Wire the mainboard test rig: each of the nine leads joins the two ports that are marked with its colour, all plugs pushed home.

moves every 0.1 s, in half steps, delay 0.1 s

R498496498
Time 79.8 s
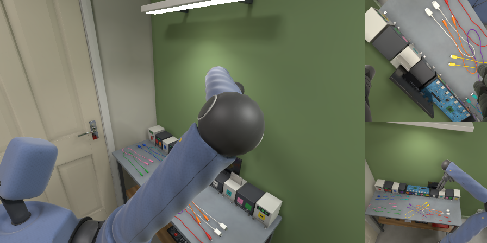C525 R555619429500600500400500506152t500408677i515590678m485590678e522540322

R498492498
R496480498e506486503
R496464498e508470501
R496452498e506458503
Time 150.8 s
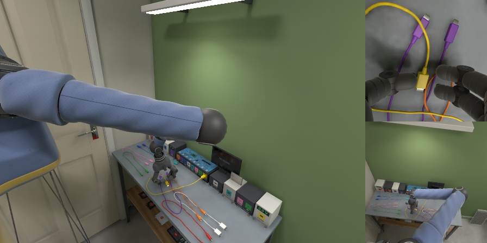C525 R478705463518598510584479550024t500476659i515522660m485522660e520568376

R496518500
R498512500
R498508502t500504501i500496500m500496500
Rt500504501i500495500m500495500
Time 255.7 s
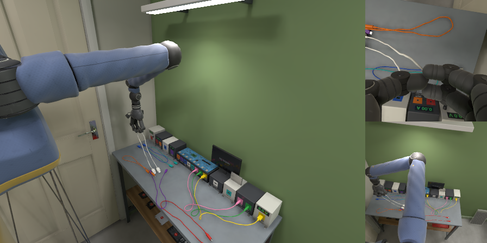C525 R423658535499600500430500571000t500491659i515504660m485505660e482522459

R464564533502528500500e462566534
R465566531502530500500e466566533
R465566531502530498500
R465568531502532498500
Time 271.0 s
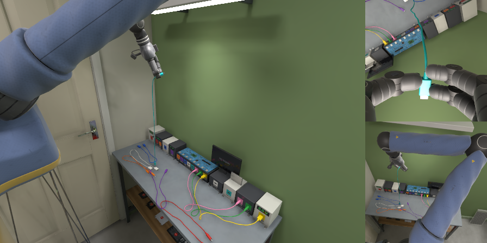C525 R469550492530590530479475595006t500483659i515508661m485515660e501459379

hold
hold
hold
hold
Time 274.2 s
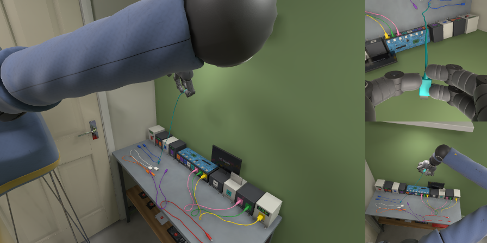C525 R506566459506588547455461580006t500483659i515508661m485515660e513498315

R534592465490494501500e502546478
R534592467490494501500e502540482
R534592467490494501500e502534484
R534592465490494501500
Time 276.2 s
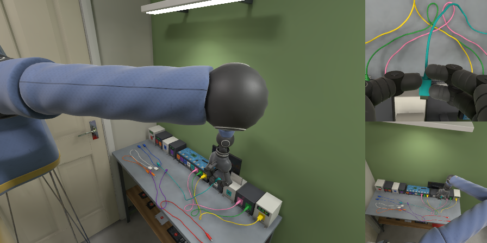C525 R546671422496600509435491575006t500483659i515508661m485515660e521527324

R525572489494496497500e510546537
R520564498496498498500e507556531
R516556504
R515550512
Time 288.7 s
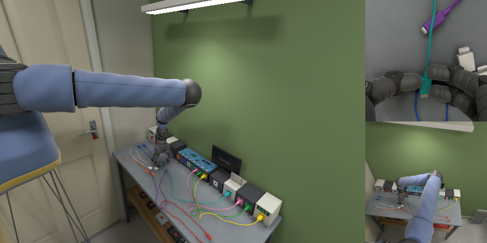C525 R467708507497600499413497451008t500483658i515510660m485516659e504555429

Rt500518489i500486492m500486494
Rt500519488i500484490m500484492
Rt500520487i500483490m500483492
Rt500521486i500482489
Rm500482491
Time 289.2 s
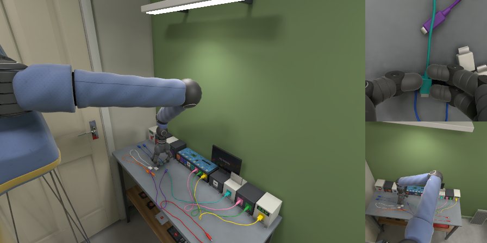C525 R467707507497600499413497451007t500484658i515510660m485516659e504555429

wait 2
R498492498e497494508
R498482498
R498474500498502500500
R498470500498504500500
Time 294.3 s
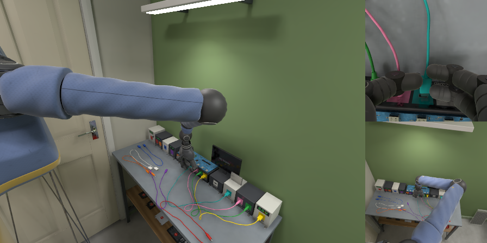C525 R513698483509599508433501574007t500484659i515509661m485516660e521554386

R510498503508502505500
R510498505511502507500
R501500506511500509500
R501500508504500504500
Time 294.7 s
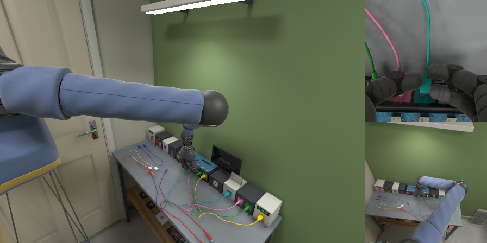C525 R514698483506599512434495575007t500484659i515510661m485516660e522555381

R499498512494500495500
R499498512487498489500
R501496510483498486500
R501496508485500486500
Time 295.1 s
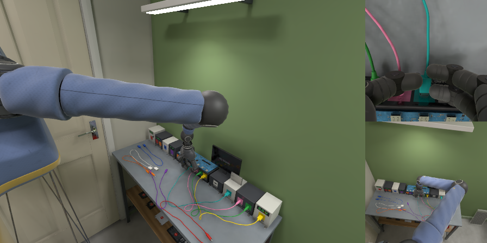C525 R514698483509599509434499575007t500483659i515509661m485515660e521555385

R503498508
R503498506502500502500
R506496505511498509500
hold
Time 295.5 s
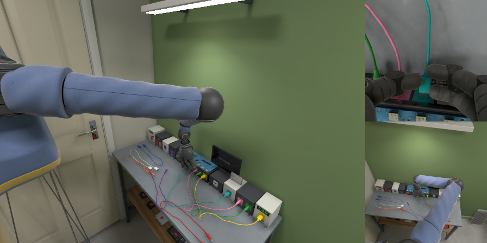C525 R514698483513599503434506575007t500483659i515509661m485515659e520555390

R504498504504500502500
hold
hold
R503498508
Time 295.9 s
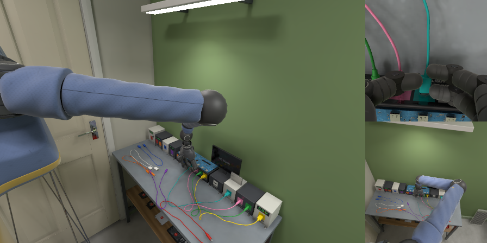C525 R514698484510599508434501575007t500483659i515509662m485515660e521555386

R507498511t500523485i500481487m500482490
R509498513
R509498511
R507498511
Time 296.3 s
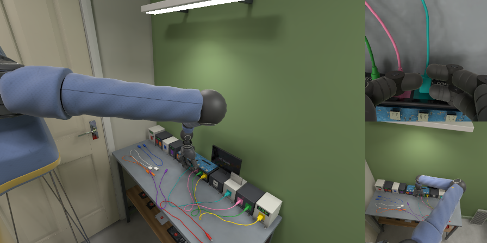C525 R515698484510599507434501575006t500484659i515509662m485515660e521555387

hold
hold
R501498506e499496506
R498498502t500522485
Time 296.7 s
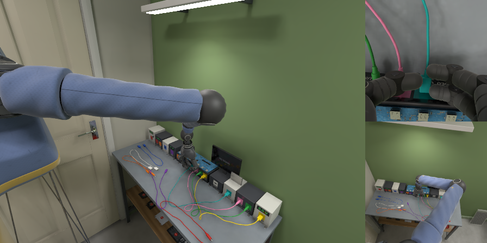C525 R515698484510599507434501575006t500484659i515509662m485515660e521555387

Rt500516489i500488491m500487493
Rt500505496i500500496m500497498
Rt500496499i500509498m500504500
Rt500495500i500511499m500505501
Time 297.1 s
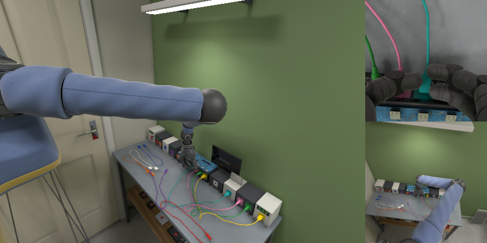C525 R515698484510599508434501575007t500483659i515510661m485515659e521554387

Rt500494501i500510501m500505501
Ri500505501
Rt500496501i500501500
R496494498
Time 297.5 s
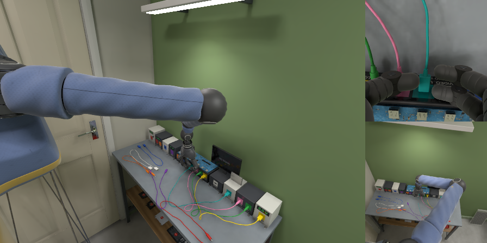C525 R515698485510599508434501575018t500479658i515520660m485520660e521554387

R493480493m500501500
R483466488498502502500t500499501
R462460478495508506500t500501500m500499500
R440464474493516509500t500502500m500499500
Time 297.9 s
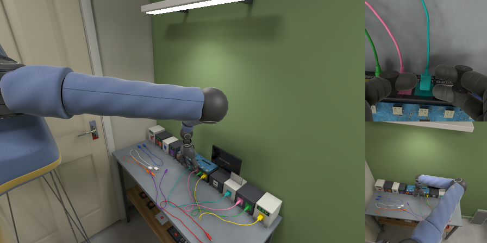C525 R514694483509599507434501575022t500476659i515520660m485521660e521552385

R433476487495532510500
R433488505497544506500t500497500i500504500m500504500e493512525
R438498514498548504500
R440496520498550504500m500504500
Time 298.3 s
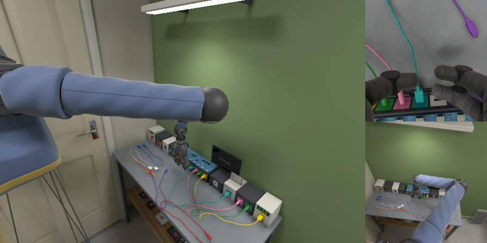C525 R501690480505600503452500588021t500477659i515521660m485520660e521553386

R442496518498550502500
R442498516500550502500
R442498516500550502500e489522527
R440496516500548502500e489520529
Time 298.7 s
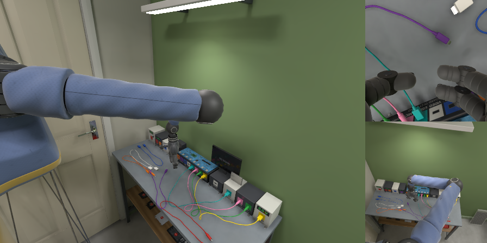C525 R488690484504600501488500599027t500474659i515524660m485524660e519557392

R440496518500548502500e489520527
R442500516500550504500e487524527
R442498518500550504500
R442496516502550502500
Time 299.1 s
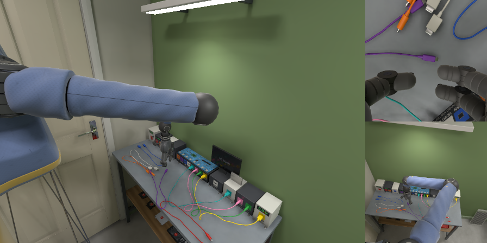C525 R476689488502600499525500597028t500474659i515524660m485524660e516561399

R444498514502546500500
R448498515502542502500
R461498512500534502500
R471498507500524500500
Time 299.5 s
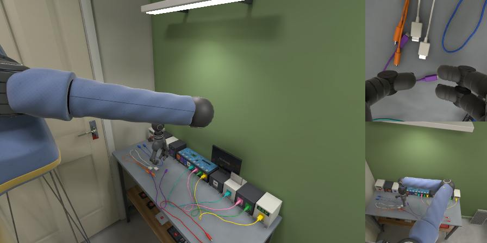C525 R464689492500600500557500582028t500474659i515524660m485524660e514567404

R483498504500512500500
hold
R498496500
hold
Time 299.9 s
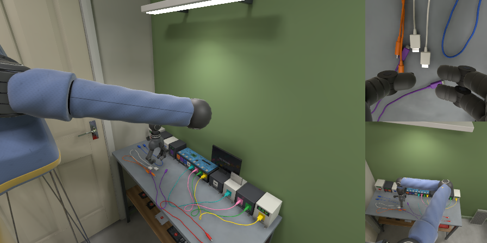C525 R461690493500600500566500575028t500474659i515524660m485524660e512569406

hold
hold
R494506501498498502500
R489516505493494505500e492506517
R485526509489488509500e485510533
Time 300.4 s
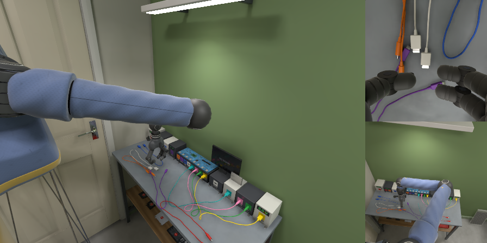C525 R460691493499600499565502576028t500474659i515524660m485524660e512569406

R483532510487486511500e480514542
R481538510485486510500e474506556
R481538510485486510500e474494560
R485536509489488507500e475500550
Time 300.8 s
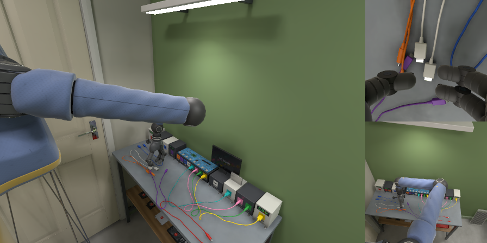C525 R457699495491599488556515581028t500474659i515524660m485524660e508570415

R490536503494492503500
R494530499496496502500
R498524500
R498518500
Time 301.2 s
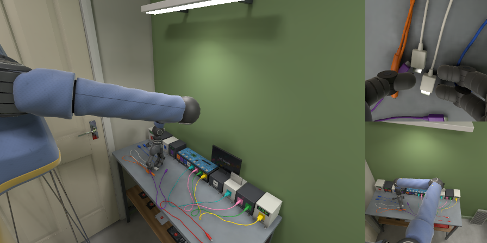C525 R455707495489598482551521583028t500474659i515524660m485524660e503573423

R496514500
R496508500
Rt500506500i500497501m500497501
Rt500507500i500496501m500496501
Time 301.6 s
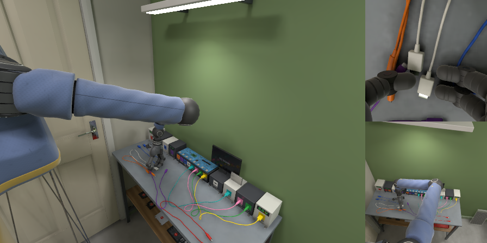C525 R456708496490598483552520583026t500474659i515523659m485523659e503574423

hold
Rt500503500i500496500m500496500
Rt500502500i500495500m500496500
Rt500497500m500496500
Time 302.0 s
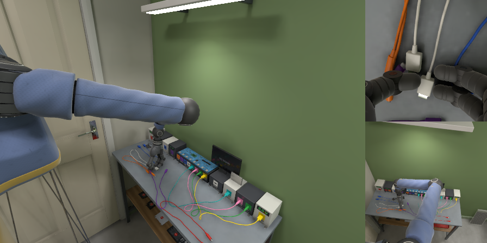C525 R456708496490598483552520583016t500481658i515520660m485520660e503574423

Ri500496500m500496500
Ri500496500m500501500
Ri500496500
Ri500496501
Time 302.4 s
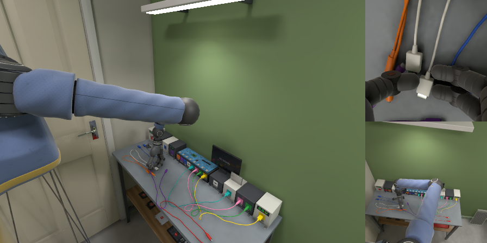C525 R456708496490598483552520583016t500479658i515516660m485519659e503574423

Ri500495500m500501501
Ri500495500m500501501
Ri500494500
Ri500495500
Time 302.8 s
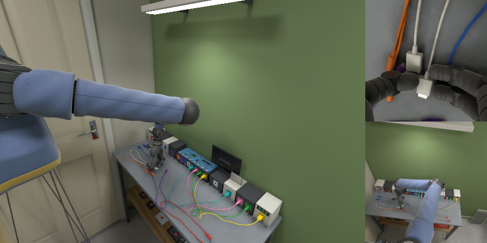C525 R456708496490598483552520583014t500479658i515512660m485519659e503574423

Ri500494500
Ri500494499
Ri500497499
Rt500504499i500497497m500498500
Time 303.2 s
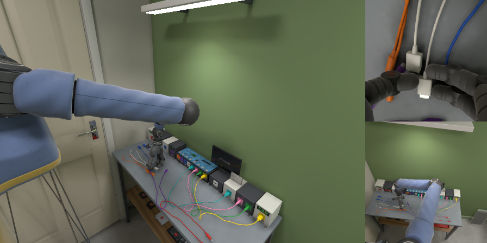C525 R456708496490598483552520583013t500479658i515508661m485519659e503574423

hold
Ri500497498
Ri500496498
Rt500504499i500495497m500497499
hold
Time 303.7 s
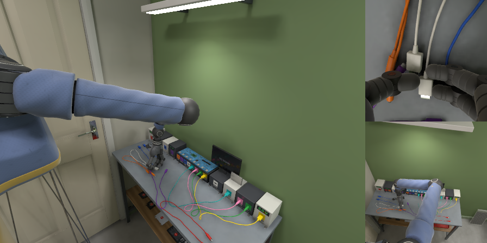C525 R456708496490598483552520583012t500480658i515509661m485519659e503574423

hold
R496494496t500505498i500494497m500496499
R496482496
R496470498500496500500t500506498i500493496m500495499
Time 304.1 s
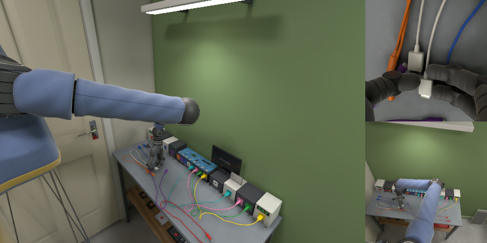C525 R456707496490598483551520583011t500481658i515509661m485519659e503573423

R496456500502492498500
R496438500506482497500t500508497i500492496m500495498e514456497
R500424498509470495500t500509496i500491495m500494497e520422500
R513424491509460495500e520406502
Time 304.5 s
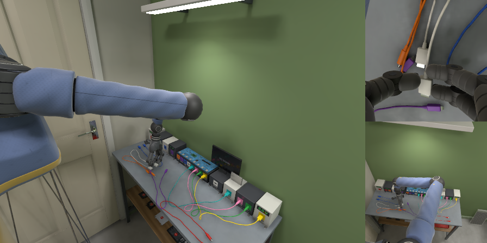C525 R455697496493599485543516589010t500481659i515509661m485518659e505568422

R528436487504452496500t500510495i500490494m500493497e516418498
R546458481500448496500e513442491
R561476476498448496500t500511494i500489493m500492497
R569490473497450494500
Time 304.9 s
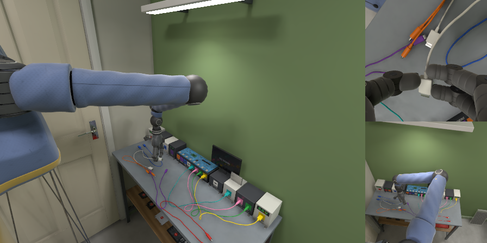C525 R464685492501599488509512599010t500481659i515509662m485518659e509550421

R573498471495448493500
R573502471495448491500t500512493i500487493m500491496e510476483
R573502473497448492500
R573504473497448492500t500513493i500487492m500490496e516492465
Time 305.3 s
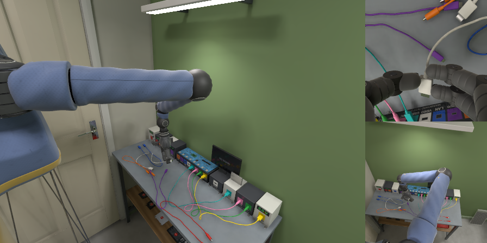C525 R483686486512599488467516593010t500481659i515509662m485518659e513542415

R575510474499450492500
R568520485499460492500t500515492i500486492m500489496
R557532498501472494500
R539540510500486496500t500516491i500485491m500488495
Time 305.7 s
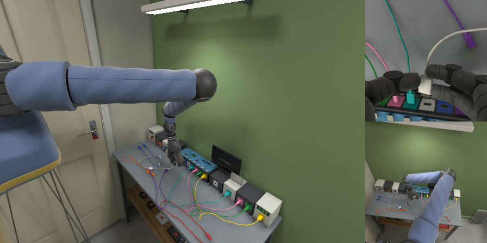C525 R497689482519598491442519580009t500481659i515509662m485517660e515542409

R526542517t500517490i500484490m500487494
R520528520
R516512518t500518489i500483489m500486493e495508512
R507502509
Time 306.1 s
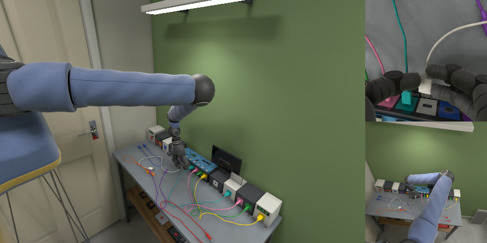C525 R503697486520598492440519577009t500481660i515509663m485517660e514547411

hold
R498496500t500519488i500482488m500485493
hold
hold
R496498500500498500500t500520487i500480487m500484492
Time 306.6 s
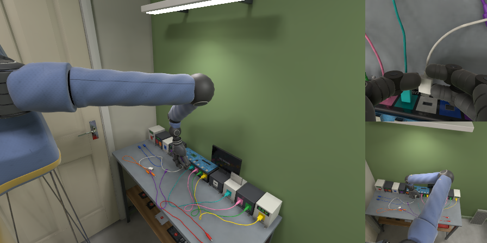C525 R504698486520598492440519578009t500481660i515509663m485517660e514547412

R498498502
R501496506496500498500t500521486m500483491
R503496508492498495500
R503498510490498495500t500523485i500479486m500482491
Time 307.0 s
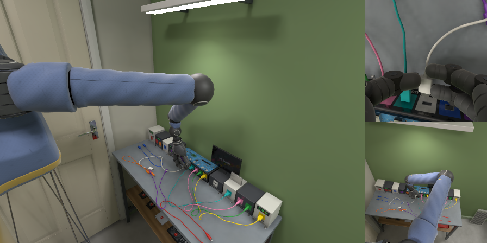C525 R505698487521597491439520577009t500481660i515508663m485517660e513547413

R503498512492498495500
R503496510494498495500i500478485m500482490
R503496506t500524484m500481490
R506496505498500498500
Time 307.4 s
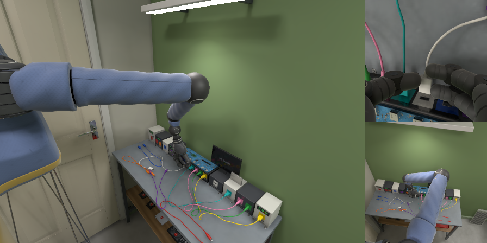C525 R506698489524596486439526575009t500482660i515508663m485517661e510547420

R508498505
R505498509
R505498509
hold
